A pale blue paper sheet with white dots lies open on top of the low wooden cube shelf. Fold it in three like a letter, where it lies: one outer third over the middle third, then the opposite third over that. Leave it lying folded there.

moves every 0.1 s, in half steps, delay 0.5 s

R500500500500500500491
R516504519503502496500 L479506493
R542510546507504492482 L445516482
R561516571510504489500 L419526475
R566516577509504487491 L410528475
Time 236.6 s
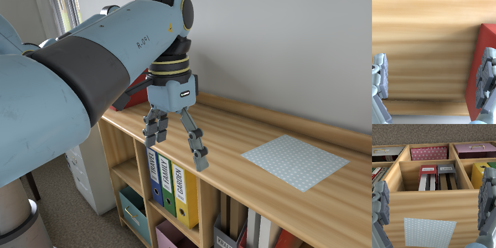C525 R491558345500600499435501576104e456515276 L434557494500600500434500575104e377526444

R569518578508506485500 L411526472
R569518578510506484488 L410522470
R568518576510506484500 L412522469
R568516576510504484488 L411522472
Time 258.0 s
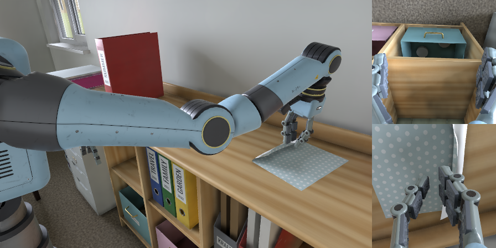C525 R569588400490598514447483583013e505551358 L390640480500600500433500575104e324602439

R499502503515500508500
R497500504520500515514
R495496504520500515500
R495496507513500509509
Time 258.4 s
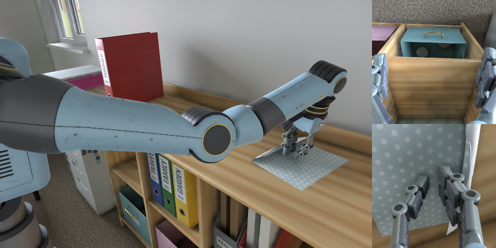C525 R569597400488597519448477582013e504554356 L390640480500600500433500575104e324602439

R494496510
R494498510496500497508
R492498511492500493500
R493500508491502495500
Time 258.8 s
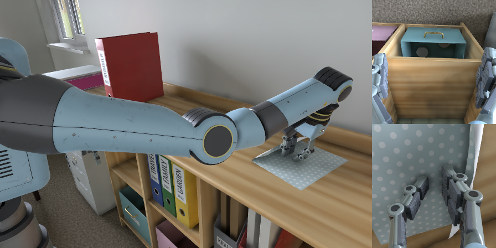C525 R569598400483595527449468580025e505553354 L390640480500600500433500575104e324602439

R495500504495500498497
hold
hold
hold
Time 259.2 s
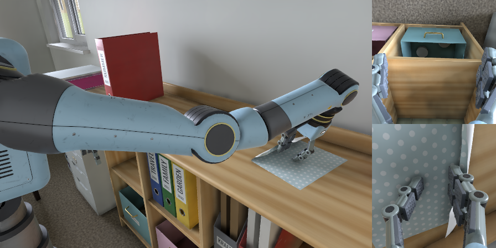C525 R567597402480593531450463578042e506552353 L390640480500600500433500575104e324602439

hold
hold
R497500504502500499509
R495500507500500500515
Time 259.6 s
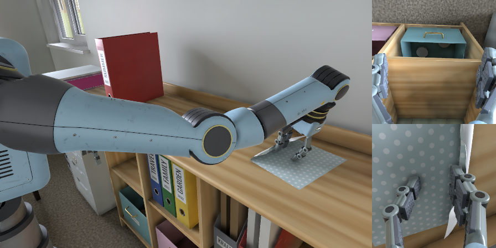C525 R567597403482595527449467580041e505554355 L390640480500600500433500575104e324602439

R494502510496500497500
R495502509493500495509
R495504509490500494500
R495504507488500493500
R495502507
hold
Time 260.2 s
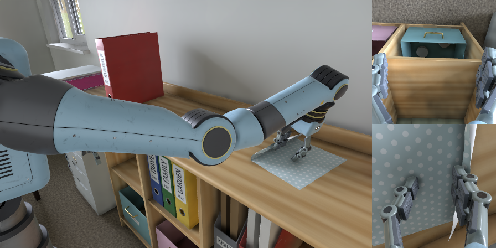C525 R566597403483595528449467580052e504554355 L390640480500600500433500575104e324602439

hold
hold
R497506504491500495503
R495510504484500490500
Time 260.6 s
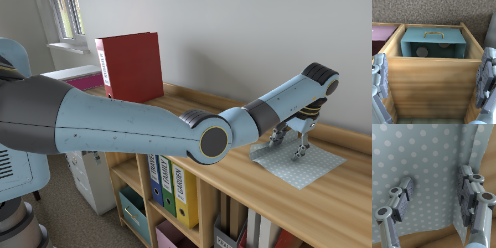C525 R565597405487597521448475582061e503555358 L390640480500600500433500575104e324602439

R495512507478500486500
R497512504480502487500
R497510504484502490500
R498510501488500494500
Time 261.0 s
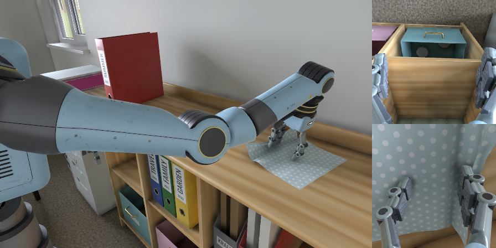C525 R565597406488597520448477582062e502556358 L390640480500600500433500575104e324602439

hold
R498506501497500499500
hold
hold
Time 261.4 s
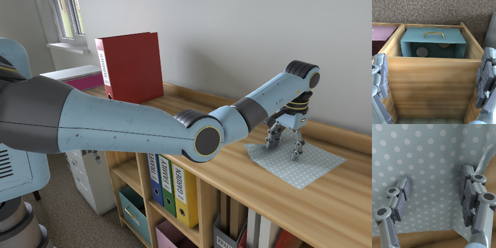C525 R564599407496600507446491584065e500557363 L390640480500600500433500575104e324602439

hold
hold
hold
hold
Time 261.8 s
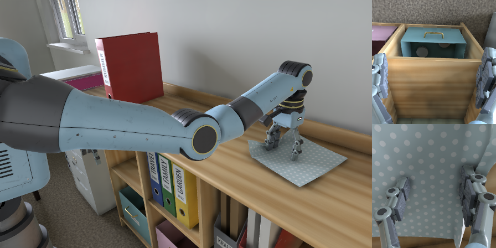C525 R564599407499600502446498584065e499558365 L390640480500600500433500575104e324602439

hold
R501500497513500509500
R502494495525500515496
R505492491529500519500
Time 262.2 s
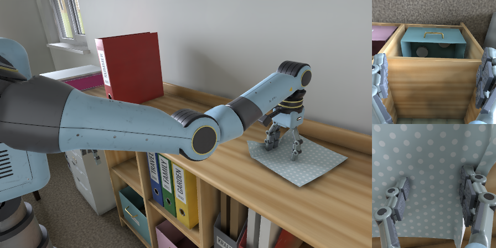C525 R564599407499600501447498584066e498558365 L390640480500600500433500575104e324602439

R505492491528500517490
R505494491526500516500
R506496488520500513492
R506490488
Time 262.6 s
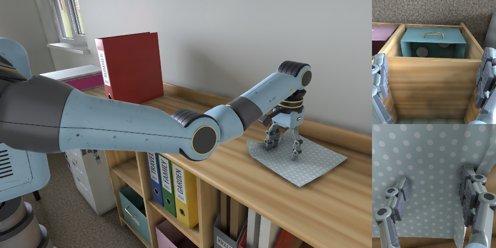C525 R564599407498600504446496584066e499558364 L390640480500600500433500575104e324602439

R504478494499500498500
R501462497486500489500
R498452501475500485500
R497448504472500484500
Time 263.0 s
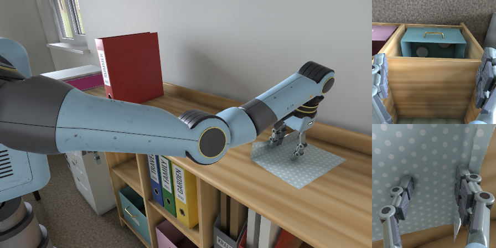C525 R565597405487597522448474582054e503556357 L390640480500600500433500575104e324602439

R495452504475500485503
R497468504484500490500
hold
hold
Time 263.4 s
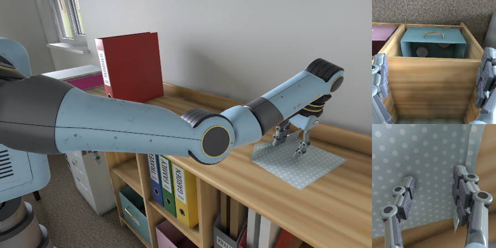C525 R566593404487597522448474582049e504554357 L390640480500600500433500575104e324602439

hold
hold
hold
hold
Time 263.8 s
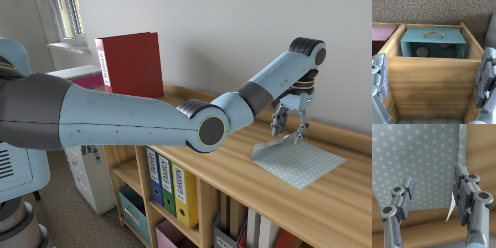C525 R566584404496600507447492584052e502552363 L390640480500600500433500575104e324602439

R495500504496500497517
R492500511493500495535
R491502513493498495500
R494506510495498498534
R495514507497500499500
R495522507
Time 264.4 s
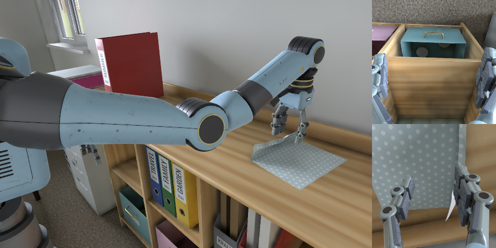C525 R566584404496600506447493584052e502551363 L390640480500600500433500575104e324602439

R495536504499500498500
R498548501
R500556500
R501554497500500500497
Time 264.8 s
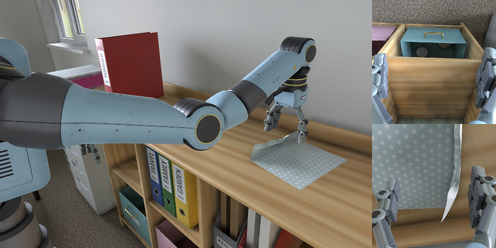C525 R564585407499600502446498584092e500552366 L390640480500600500433500575104e324602439

R501540497
R502528495500500500489
R504512494
R505504491500500500489
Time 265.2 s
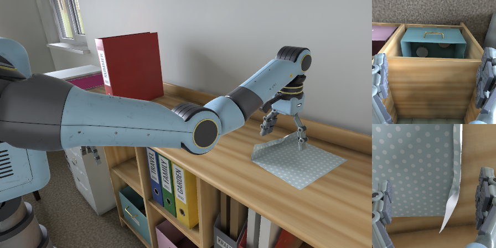C525 R564592407500600501446499584099e499555366 L390640480500600500433500575104e324602439

R506504490
R505504491
R504504494504500503500
hold
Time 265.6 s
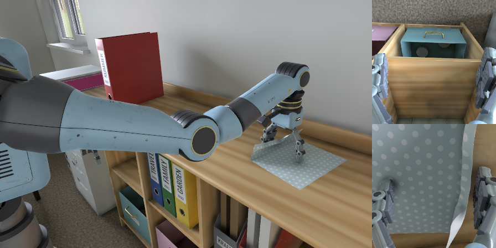C525 R564600407500600500446500584091e498558365 L390640480500600500433500575104e324602439

R501504497
L500498500
hold
R501502497503500501496
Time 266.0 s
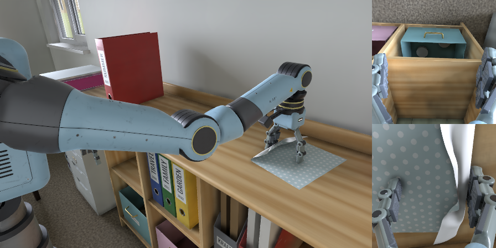C525 R565600405500600500446501584080e498558365 L390640480500600500433500575104e324602439

R503500496506500504500
R504496494512500507494
R504496494516500510500
R503496492517500512496
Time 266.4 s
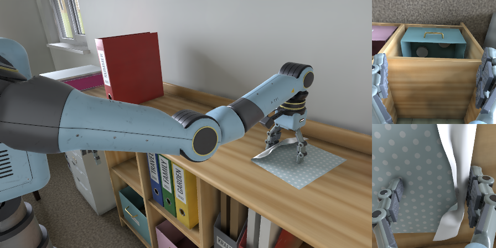C525 R565600405500600501446499584080e499558364 L390640480500600500433500575104e324602439

R505496491517500512500
R504498494513500509497
hold
hold
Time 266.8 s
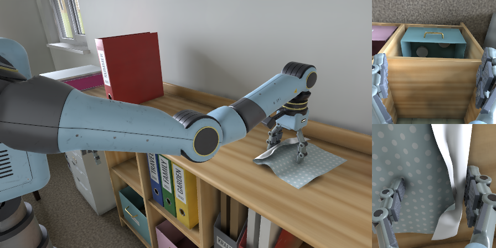C525 R566599404498600504446496584074e500558363 L390640480500600500434500575104e324602439

hold
R496504502497500499507
R494506505493500495512
R494508510489500492500
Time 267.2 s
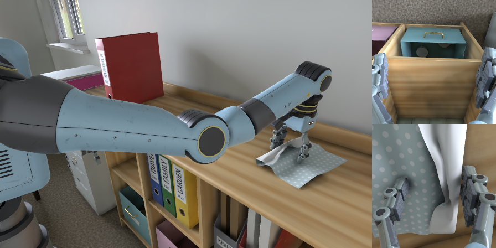C525 R567598403491599514447483583067e502556359 L390640480500600500433500575104e324602439

R494508510488500493505
R494510510488500494500
R495508507490500494500
R497500508493500495500
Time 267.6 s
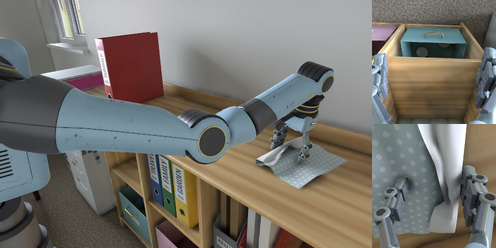C525 R567598403491599514447483583071e502556359 L390640480500600500433500575104e324602439

R498492510494500496492
R499486516 L500500500
R498488519
R498492514
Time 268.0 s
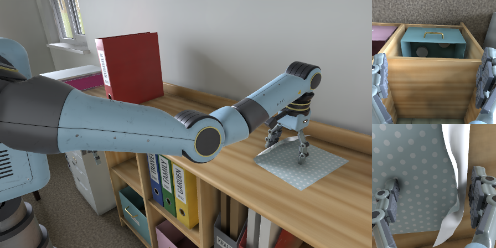C525 R566599405496600506446493584086e500557362 L390640480500600500433500575104e324602439

hold
hold
hold
hold
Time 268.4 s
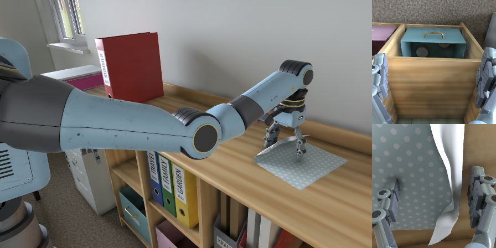C525 R565598407499600501446498584079e499556365 L390640480500600500433500575104e324602439

hold
R499502503501502502494
R497506504501502502492
R499510503
R500514500502500499492
R504510494
